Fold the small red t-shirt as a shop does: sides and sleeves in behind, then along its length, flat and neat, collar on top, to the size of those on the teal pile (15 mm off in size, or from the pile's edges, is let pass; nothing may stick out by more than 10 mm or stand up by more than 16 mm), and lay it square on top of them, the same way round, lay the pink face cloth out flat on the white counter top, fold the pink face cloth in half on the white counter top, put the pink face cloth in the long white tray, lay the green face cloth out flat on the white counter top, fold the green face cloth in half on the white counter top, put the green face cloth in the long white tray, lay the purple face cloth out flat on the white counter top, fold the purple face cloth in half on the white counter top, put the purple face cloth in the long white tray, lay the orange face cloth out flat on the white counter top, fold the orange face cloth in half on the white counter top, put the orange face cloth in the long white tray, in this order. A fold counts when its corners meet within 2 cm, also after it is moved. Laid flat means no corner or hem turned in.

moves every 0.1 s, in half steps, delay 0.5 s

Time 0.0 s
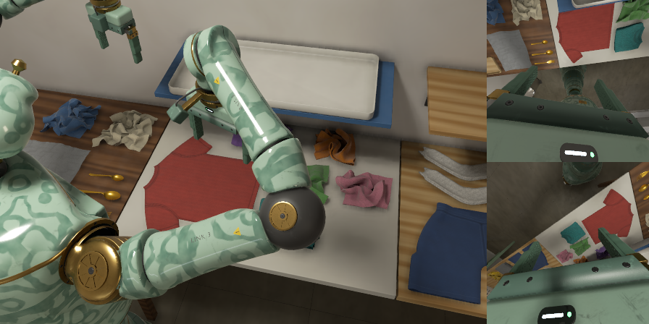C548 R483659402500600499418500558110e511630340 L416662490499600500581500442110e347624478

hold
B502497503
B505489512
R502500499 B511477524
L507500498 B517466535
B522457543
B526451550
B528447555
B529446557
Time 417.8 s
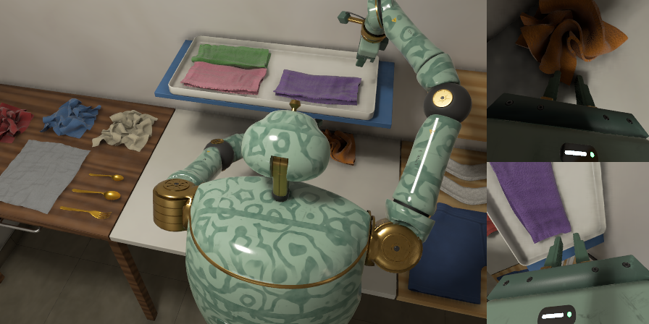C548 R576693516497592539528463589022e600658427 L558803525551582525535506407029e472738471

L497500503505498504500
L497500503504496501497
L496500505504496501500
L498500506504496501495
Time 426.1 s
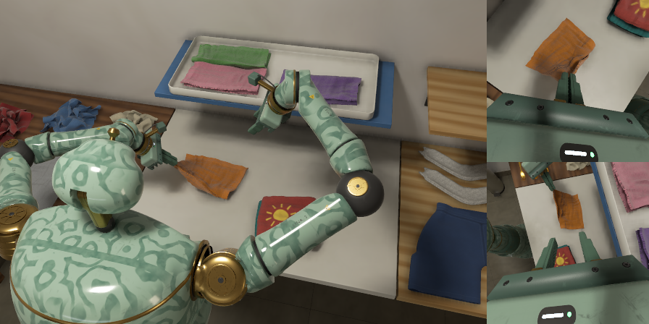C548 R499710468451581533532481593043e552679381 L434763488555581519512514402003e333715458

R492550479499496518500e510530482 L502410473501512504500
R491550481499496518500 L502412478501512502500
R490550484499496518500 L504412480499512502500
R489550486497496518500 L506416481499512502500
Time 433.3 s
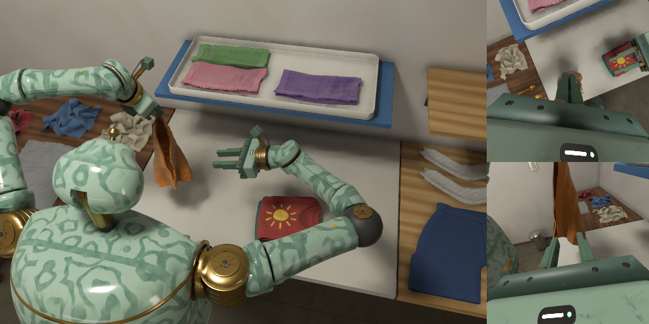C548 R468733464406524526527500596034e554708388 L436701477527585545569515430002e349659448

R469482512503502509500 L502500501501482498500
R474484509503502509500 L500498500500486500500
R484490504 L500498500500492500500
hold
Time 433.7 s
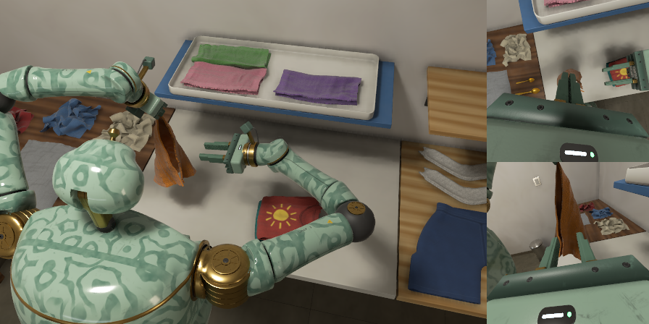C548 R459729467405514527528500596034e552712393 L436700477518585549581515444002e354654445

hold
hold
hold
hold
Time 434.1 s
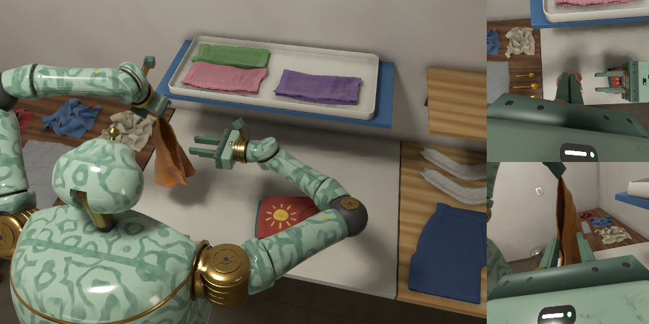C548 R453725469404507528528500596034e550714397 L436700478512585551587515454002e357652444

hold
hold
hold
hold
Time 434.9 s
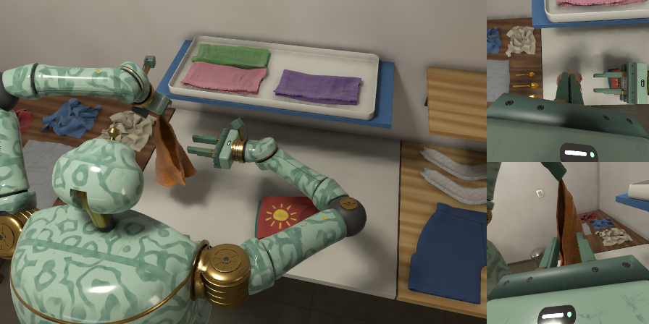C548 R453725470404507528528500596034e550714396 L436701478512585551588515454002e357652444

R475498501500524500500
R469496499500530500500
R470496502500526500500
R466496511500516500500
R457498518
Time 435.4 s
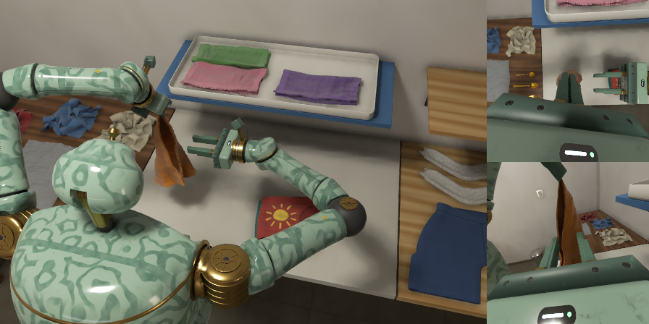C548 R453725470405507529529500596034e550714396 L436701478512585551588515454002e357652444

R458500523 L498500499
R461502520
R468506516
R476512512
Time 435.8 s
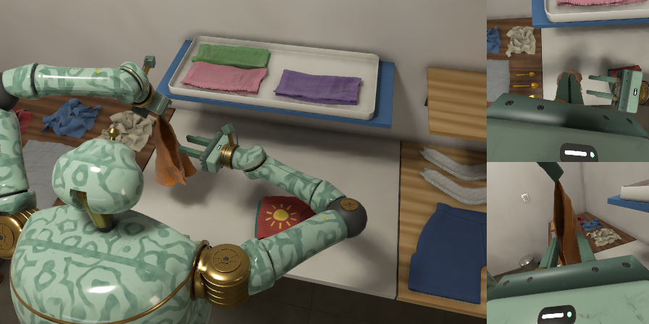C548 R447724470412507546546500589034e549714398 L436701478512585551588515454002e357652444

R487526500500500500497
R498538491
R505550483
R508556481500500500497
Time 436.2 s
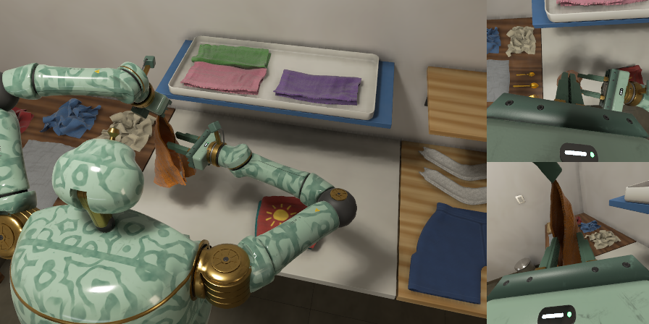C548 R438725475412507547547500588034e544714405 L436701478512585551588515454002e357652444

R507558483
R509558484502502501497
R511560483
R513558479500500500500
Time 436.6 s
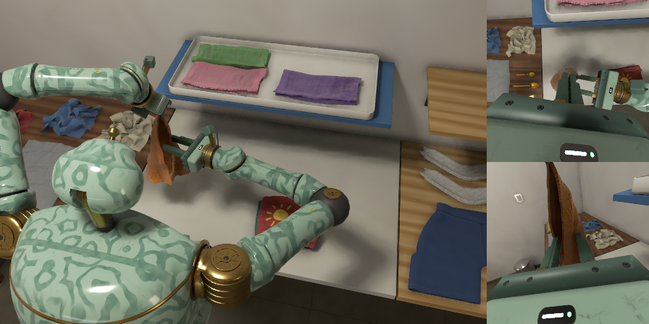C548 R436731475412507547547500588031e543721405 L436701478512585551588515454002e357652444

R512548481
R509538484
R505528489
R504518495
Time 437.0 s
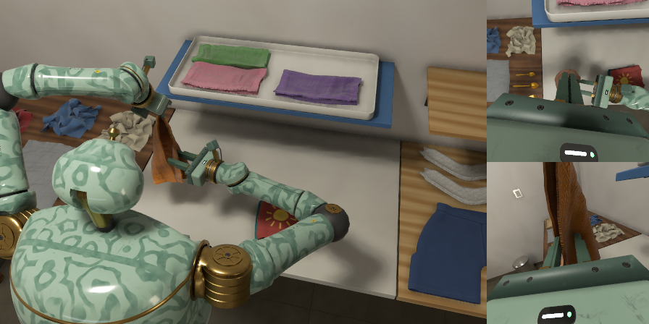C548 R438743471412507548548500588025e543732399 L436701478512585551588515454002e357652444

hold
R501502498
hold
hold
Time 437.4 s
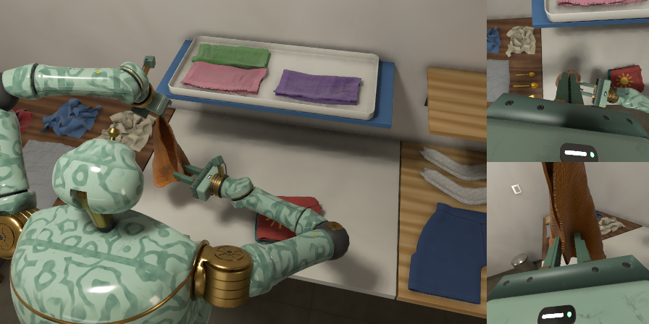C548 R440753467412507547548500588025e543739394 L436701478512585551588515454002e357652444

hold
hold
hold
hold
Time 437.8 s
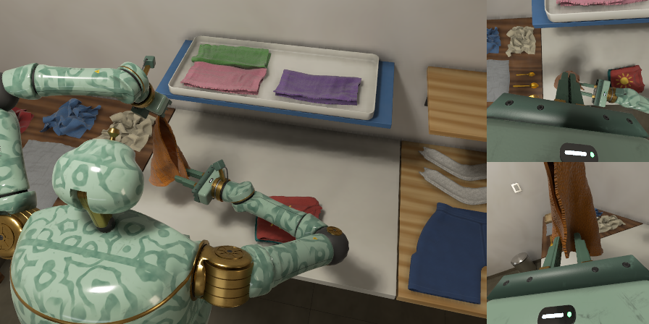C548 R441755467412507547548500588025e543740393 L436701478512585551588515454002e357652444

hold
hold
hold
hold
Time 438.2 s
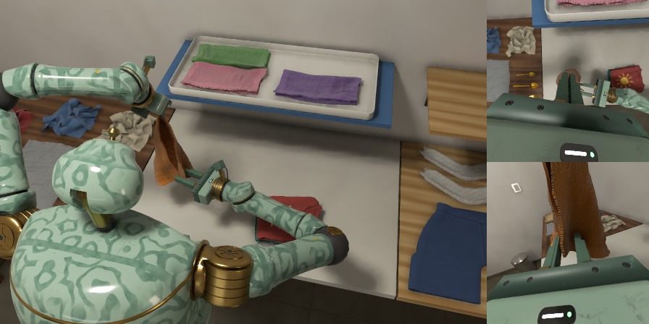C548 R441755467412507547548500588025e543740393 L436701478512585551588515454002e357652444

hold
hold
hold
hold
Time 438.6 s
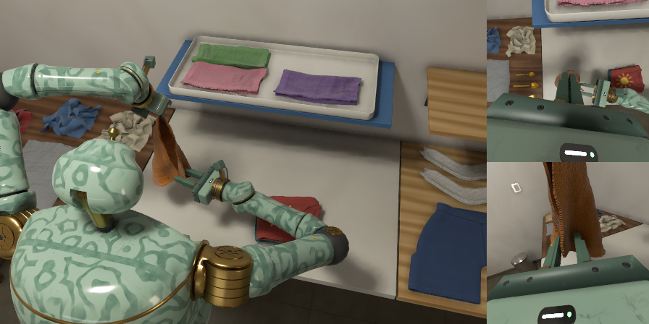C548 R441755467412507547548500588025e543740393 L436701478512585551588515454002e357652444

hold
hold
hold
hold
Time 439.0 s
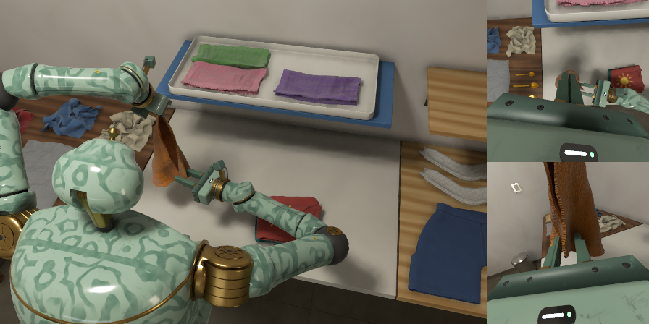C548 R441755467412507547548500588025e543740393 L436701478512585551588515454002e357652444

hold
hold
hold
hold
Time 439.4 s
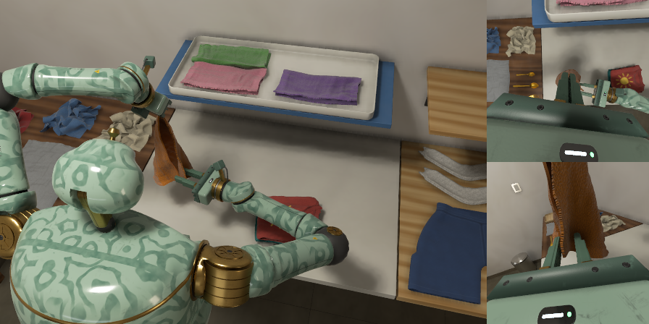C548 R441755467412507547548500588025e543740393 L436701478512585551588515454002e357652444

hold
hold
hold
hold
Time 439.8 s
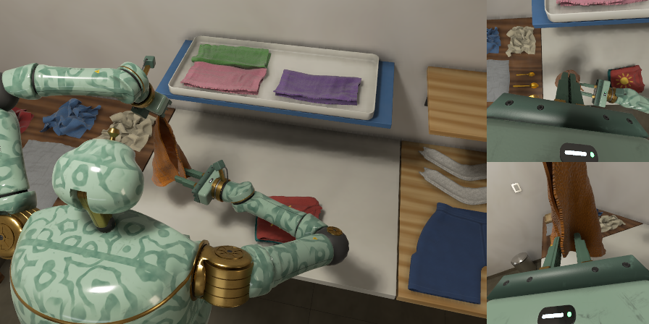C548 R441755467412507547548500588025e543740393 L436701478512585551588515454002e357652444

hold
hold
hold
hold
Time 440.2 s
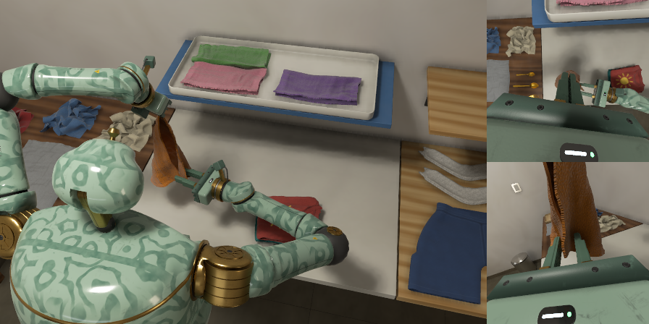C548 R441755467412507547548500588025e543740393 L436701478512585551588515454002e357652444

R505498497
R510498495
R514498494
R514498494
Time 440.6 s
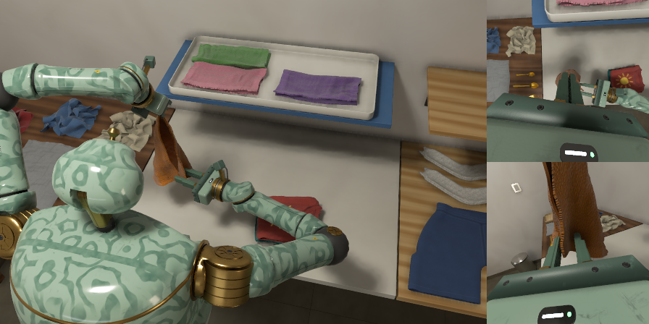C548 R441755467412507547548500588025e543740393 L436701478512585551588515454002e357652444

R512498493
R508498494
hold
R501500498
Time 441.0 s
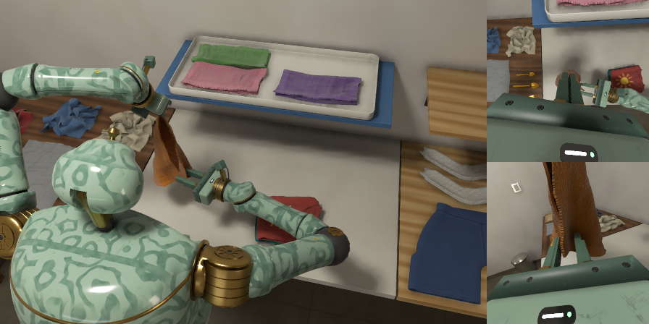C548 R442755466412507548548500588025e544739392 L436701478512585551588515454002e357652444

hold
hold
hold
hold
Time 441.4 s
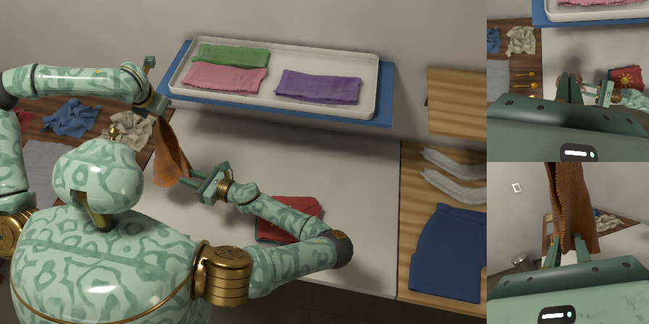C548 R444754465412507548548500588025e545739390 L436701478512585551588515454002e357652444

hold
hold
hold
hold
